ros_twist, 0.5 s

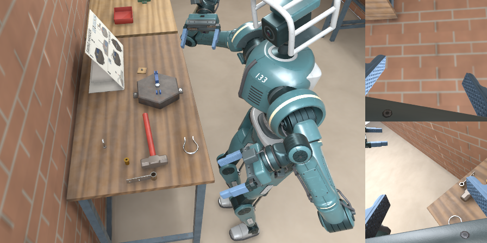R 306 -122 485, 37 82 -44, 86 -49 -17, 110. L 349 397 408, 84 -9 -54, 23 95 21, 110. Base. Camera 546 813 1138, -13 -65 -75, -98 19 0

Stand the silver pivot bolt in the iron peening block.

right_twist: {linear: {x: 0.000, y: 0.000, z: 0.000}, angular: {x: 0.00, y: 0.00, z: 0.00}}
right_gripper: {position: 0.110}
left_twist: {linear: {x: 0.000, y: 0.000, z: 0.000}, angular: {x: 0.00, y: 0.00, z: 0.00}}
left_gripper: {position: 0.110}
cmd_vel: {linear: {x: 0.017, y: 0.039}, angular: {z: 0.042}}
